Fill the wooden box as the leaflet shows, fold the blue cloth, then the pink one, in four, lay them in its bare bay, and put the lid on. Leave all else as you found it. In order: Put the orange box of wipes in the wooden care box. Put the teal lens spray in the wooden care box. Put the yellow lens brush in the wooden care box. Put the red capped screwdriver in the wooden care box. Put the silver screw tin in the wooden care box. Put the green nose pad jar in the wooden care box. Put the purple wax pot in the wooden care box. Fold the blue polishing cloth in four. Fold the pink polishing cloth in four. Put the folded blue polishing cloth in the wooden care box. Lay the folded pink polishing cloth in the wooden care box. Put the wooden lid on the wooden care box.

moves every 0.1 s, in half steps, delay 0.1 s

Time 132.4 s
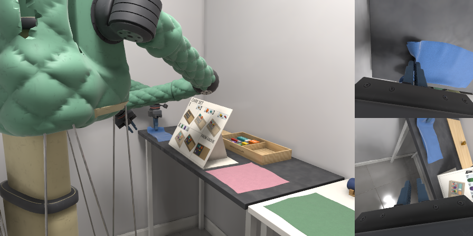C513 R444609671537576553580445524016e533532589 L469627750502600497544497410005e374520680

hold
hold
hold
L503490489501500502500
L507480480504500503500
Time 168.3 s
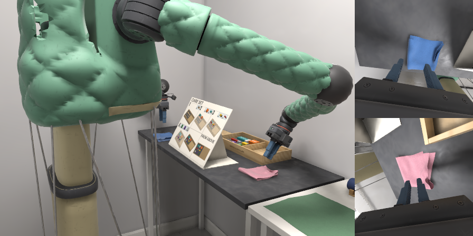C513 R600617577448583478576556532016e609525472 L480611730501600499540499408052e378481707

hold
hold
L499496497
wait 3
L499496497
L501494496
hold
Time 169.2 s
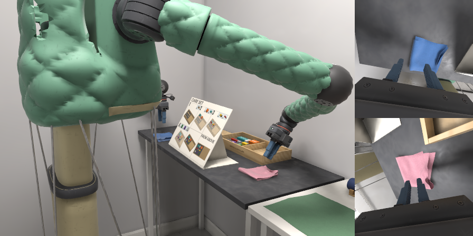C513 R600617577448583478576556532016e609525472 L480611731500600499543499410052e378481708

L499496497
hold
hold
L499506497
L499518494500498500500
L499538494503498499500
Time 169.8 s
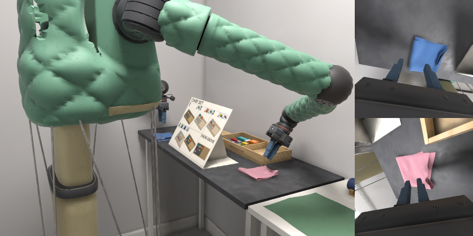C513 R600617577448583478576556532016e609525472 L480613731500600499543499410052e380482708

L501554496503498499500
L499564494e561516521
L499562494500498500500
L499550497
L498538496
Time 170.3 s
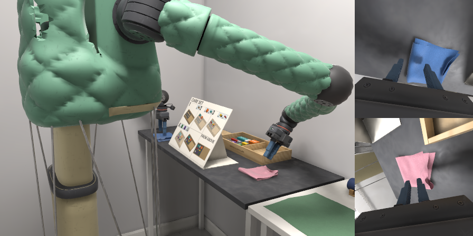C513 R600617577448583478576556532016e609525472 L480629730500600500545500411052e390485711

L499522494e527518506
L498512496
hold
L497502498
hold
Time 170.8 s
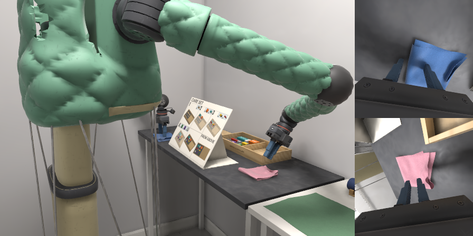C513 R600617577448583478576556532016e609525472 L480633730501600500545499411052e392487712

L498502496502500501500
hold
L497502498
L498502496502500501492
L499502494
L501502491502500501484
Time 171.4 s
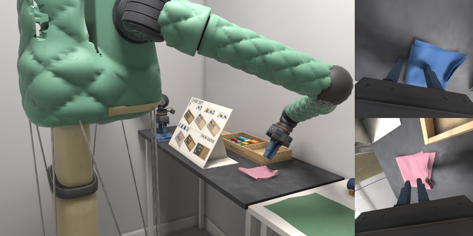C513 R600617577448583478576556532016e609525472 L480633730501600500545499411044e392487712

L501502491
L502502489502500501490
L502502487502500501490
L501502488502500501492
L503502488
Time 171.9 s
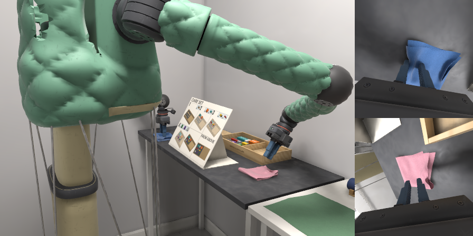C513 R600617577448583478576556532016e609525472 L481633728500600500545500411018e392487712

L503502488500500500492
L502502487
L502502487500500500497
L502502487
L503500488
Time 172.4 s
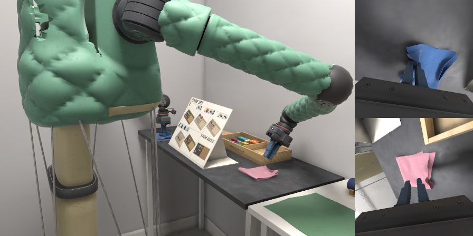C513 R600617577448583478576556532016e609525472 L482633726500600500545500411007e393488712

hold
L500500493
L499498494500502500497
hold
hold
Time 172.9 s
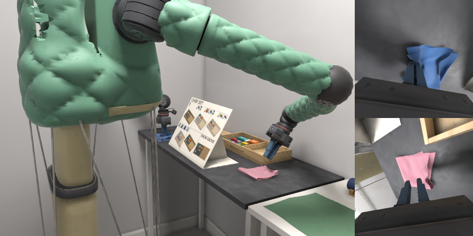C513 R600617577448583478576556532016e609525472 L482633725500600500544500410003e393488712

hold
L499496497
L499494497500500500509
L498492496
L498488496
L499482497
L499478497
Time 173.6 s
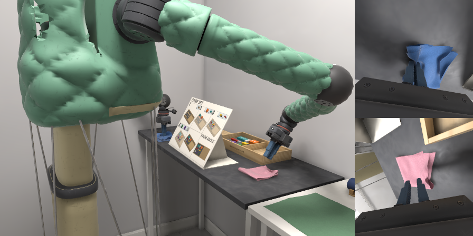C513 R600617577448583478576556532016e609525472 L482631725500600500544500410004e392487712

L499474497
L499474497
L499474497
L498482496
hold
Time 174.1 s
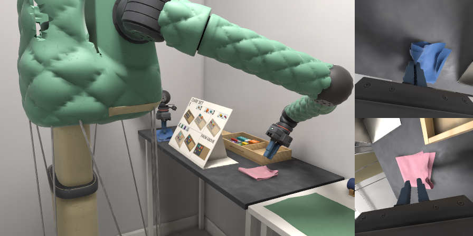C513 R600617577448583478576556532016e609525472 L482626725500600500544500410004e388486711

hold
hold
R494492494503500495500 L501484496
R488486492506500487500 L502468494
R478478486510500478500 L501440491
R469472482514500468500 L501416488
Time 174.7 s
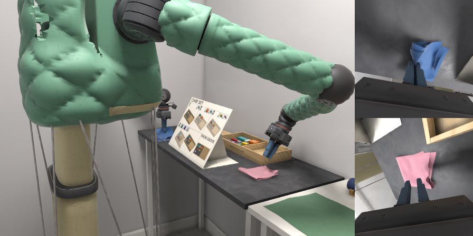C513 R599615577453586481579551534016e610522467 L483621724500600500544500410004e384484710

R461472476518500459500 L503398485
R456476473518500454500 L510392485500502500500
R454488475520500456500 L527402492500514500500
R461496479518500462500e499490476 L547420502500526500500
R471502486513500473500 L573450512499544502500
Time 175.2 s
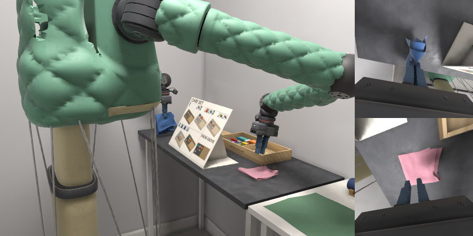C513 R588610571489599496591511539016e610516453 L487596722501600500538500408004e377480707

R484502492507500483500 L593472518501556503500e589504535
R492504494 L605480522502564501500e608504536
R496500495 L611476525503570499500e609502531
L606478517500570500500e609502527
L605478512501572498500e614504523
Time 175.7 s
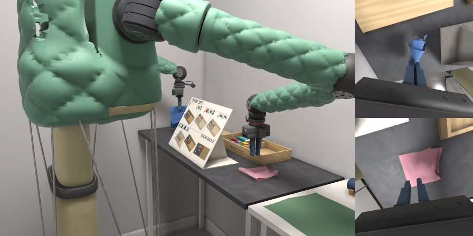C513 R585611570500600500592500539016e610516451 L513589728500600500484500401004e400481714

L602480502501572498500e615504518
L599486491501572498500e613502515
L598490476501572498500
L592492465503572499500
L586494449502570501500
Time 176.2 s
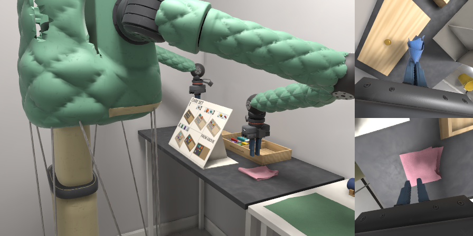C513 R585611569500600500592500539016e610517451 L539586726501600500427500432004e424481717

L581500436500570500500
L574502424500570500500e594508495
L571502415500570500500e596508492
L569502409501570498500e596510489
L572506406501572498500e598512486
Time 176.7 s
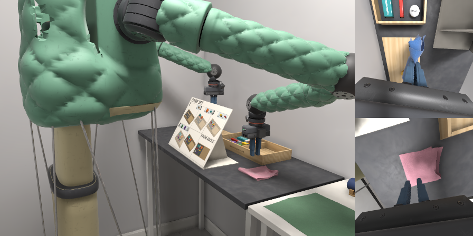C513 R585611569500600500592500539016e610516451 L561588708500600500400500490004e446482716

L571506408500570500500e603510482
L569506409500568500500
L569506409500568500500
L569506407500570500500e604516470
L568506408500568500500e601516466
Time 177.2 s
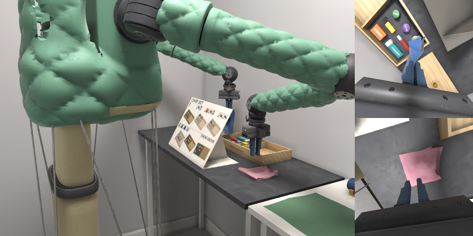C513 R585611569500600500592500539016e610516451 L580590684500600500415500553004e469484711

L562504417501564498500e595514465
L553504427500556500500e585514465
L542502439500544500500e574514468
L529500457500530500500
L517498475499518497500
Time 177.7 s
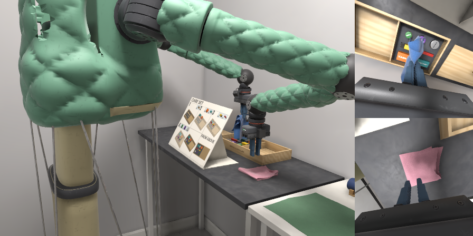C513 R585611569500600500592500539016e610516452 L594592665500600501451499587004e485485705

L507498490
L499496497500502500500
L498496499
hold
hold
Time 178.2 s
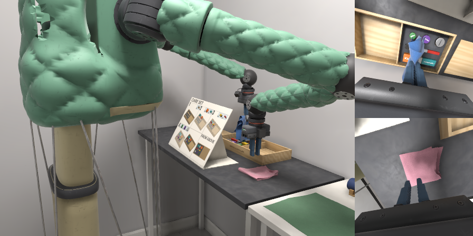C513 R585611569500600500592500539016e610516451 L596592663500600500456500590004e487486704

L499504494
L498516489
L502530479
L504540472
L511536457505500503500
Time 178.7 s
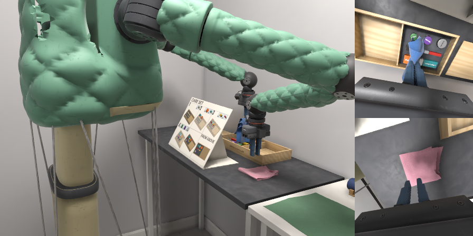C513 R585611569500600500592500539016e610516451 L597597661500600500456500590004e489489702

L519526446508500506500e574518458
L529514438513500506500
L529514438514500507500
L527518437517500507500
L525524440519500508500
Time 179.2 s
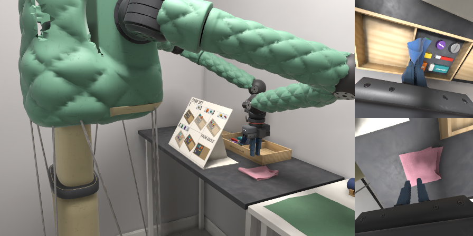C513 R585611569500600500592500539016e610516452 L603605647495599509456489589004e507492692

L525530444521500509500e590522425
L522534445524500511500
L521534449524500511500
L521536449524500511500
L518540454524500511500
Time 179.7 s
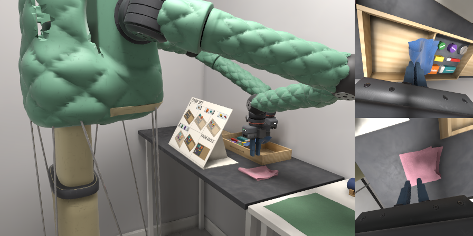C513 R585611569500600500592500539016e610516451 L610614633485595529458468585004e527497673

L515540462524500511500
L514540468522502510500
L510540473521502509500e552544410
L508530481517500507500
L503520488511500505500
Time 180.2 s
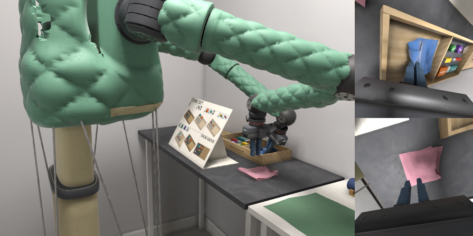C513 R585611569500600500592500539016e610516452 L614625623477585547463447576004e540505653

L499510494505500503500
hold
hold
hold
hold
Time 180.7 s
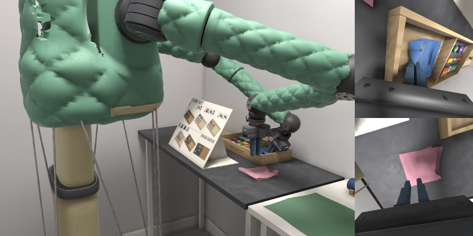C513 R585611569500600500592500539016e610516452 L615627622475583550464444574004e542507650

hold
L497498501
L495498504
hold
hold
hold
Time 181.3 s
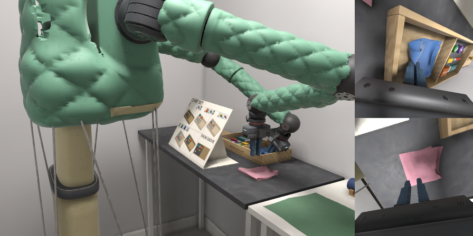C513 R585611569500600500592500539016e610516452 L615628622475583550464444574004e541507651

hold
L497498501500500500512
hold
hold
L497496501
hold
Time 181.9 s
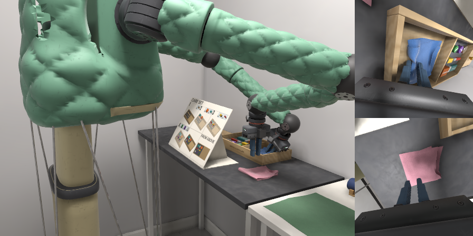C513 R585611569500600500592500539016e610516452 L615628622475583550464444574016e541507650

hold
R488494499500500500536 L501488496
R479494498 L502478489
R475492498 L505460482
R475494498 L506450480
R484494499 L505452484
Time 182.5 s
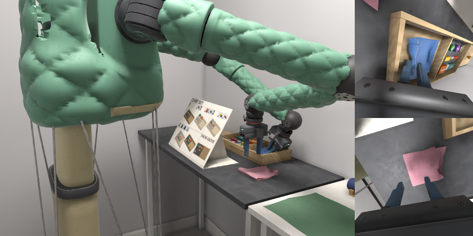C513 R581610568500600501592500539052e610517452 L616621619475583550464444574016e542503650

L502468494e508492488
L498482499e510498485
R497498501 Le508508484
hold
hold
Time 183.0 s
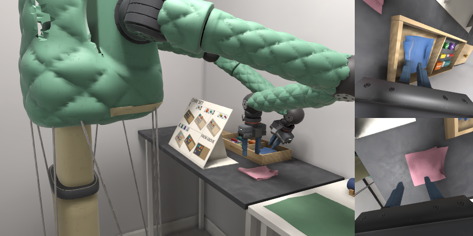C513 R580610568500600500592500539052e610517452 L617617618475583550464444574016e543500651

hold
hold
R496496502
R495496504
R495498504
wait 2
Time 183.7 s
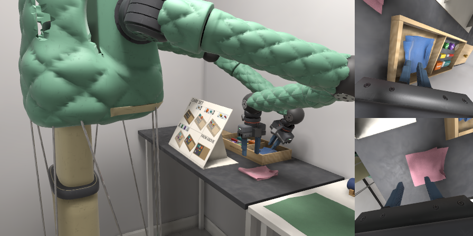C513 R580610569500600500592500539052e610517452 L617617618475583550464444574016e543500651

hold
R496506499
R496520502
R496542502
R498558503
R498570503e491534518
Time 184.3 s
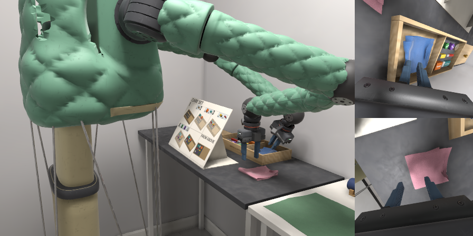C513 R580618569500600500592500539052e609522453 L617617618475583550464444574016e543500651

R498570503e490534522
R496556502
R496542499
R497526501501498498500 L497496501
R499514502
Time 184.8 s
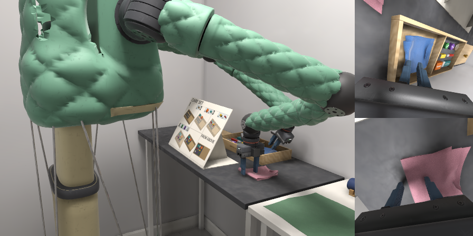C513 R580633569500600500592500540052e606528456 L617617618475583550464444574016e543500651

R497504501
R497502501
hold
hold
R501502503499500502492
R505502503499500502484
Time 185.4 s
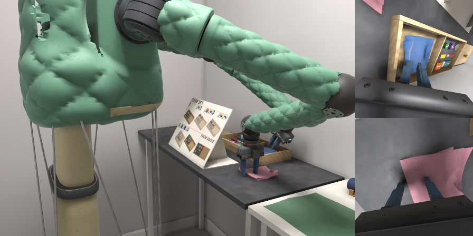C513 R580633569501600501592499540052e606529456 L617617618475583550464444574016e543500650

R507502504
R503502502500500500490
R505502503500500500490
R505502503499500502490
R508502503
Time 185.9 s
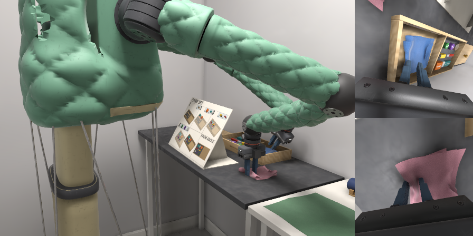C513 R582633570501600501592499540017e606528457 L617617618475583550464444574016e543500650

R508502503500500500493
R508502503
R505502503500500500497
R507500504
R507500504500500500503
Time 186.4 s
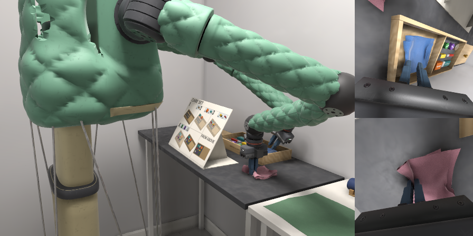C513 R584633571500600501592499540005e607528457 L617617618475583550464444574016e543500650

R503498502
hold
R497498501498500499497
hold
R497496501500500500500
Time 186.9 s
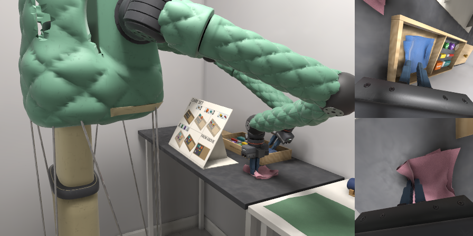C513 R585633572500600500592499540003e607528458 L617617618475583550464444574016e543500650

hold
hold
R497498501500500500509
R497496501
R497494501
R497492501500500500507
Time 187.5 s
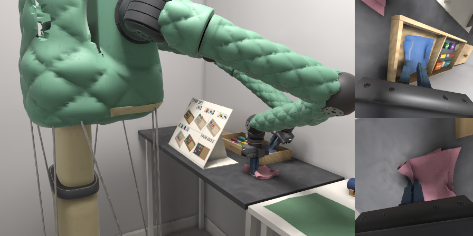C513 R585633572500600501592500540004e607528457 L617617618475583550464444574016e543500651

R497488501
R497484501
R496480499
R496476499e506488509
R497474501
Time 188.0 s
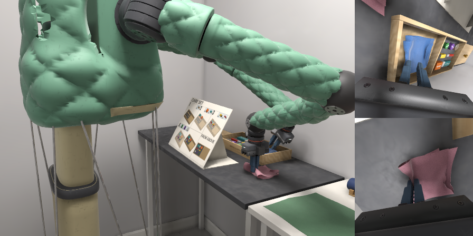C513 R585629571500600501592500540004e608526457 L617617618475583550464444574016e543500651

R499476502
R497484501
hold
hold
hold
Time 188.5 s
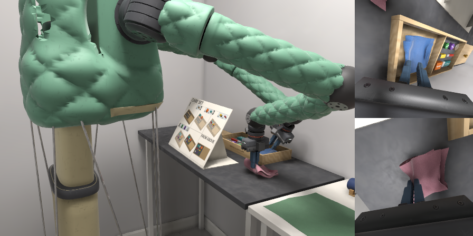C513 R585626571500600501592500540004e608524456 L617617618475583550464444574016e543500651

L492488502498500499500
L484476502497500498500
L473458504493500496500
R496494502 L463440505492500494500
R499486502 L454424508487500494500
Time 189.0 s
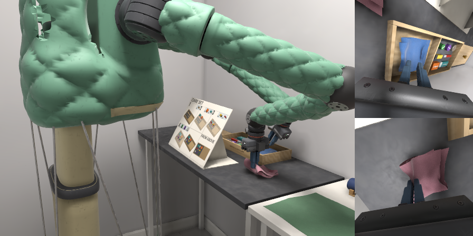C513 R585625572500600501592500540004e608524456 L612609619477585547463448577016e539494659

R499472502 L447414508486500493500e461450563
R503448502 L444410509484500495500
R505426503 L445408507484500495500
R509406504e514452500 L445406507484498495500
R510398507498502499500 L443406506484498495500
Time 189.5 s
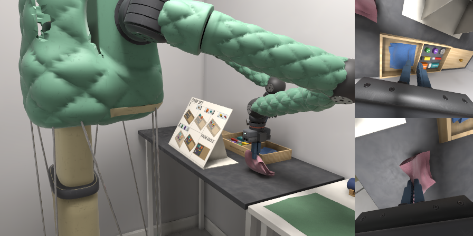C513 R587611572500600501592499540004e611516454 L599586620483592535460461583016e524479678

R517400511498510499500 L445408507484500495500
R523412515499520502500 L444410509486500493500e436462554
R535434523499538502500 L442410507486498493500e436460549
R546454533500552500500 L441412506484498495500e428464551
R551472536500562500500e503504531 L435416507483500493500e422474549
